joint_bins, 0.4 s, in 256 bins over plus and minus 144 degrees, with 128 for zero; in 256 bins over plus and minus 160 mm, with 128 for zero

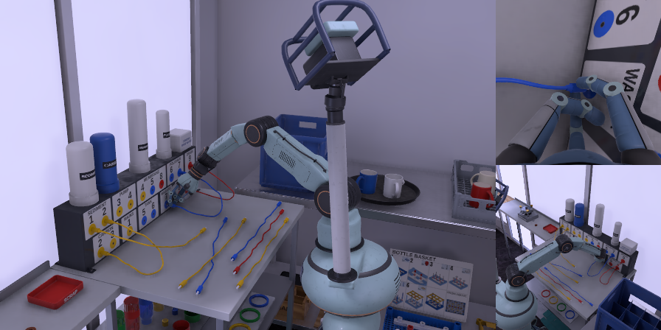R joints 22 52 68 54 45 -47, 693 -148 39, 49 38 -78, 87 -29 41, 19, tips 0 28 101, 12 -2 144, -12 1 144. Torso joints 286. Base. Camera -283 1545 889, 33 -88 -33, -93 -36 2

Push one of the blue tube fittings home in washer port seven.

125 126 129 120 121 133 7 128 128 128 128 128 128 128 128 128 128 128 128 128
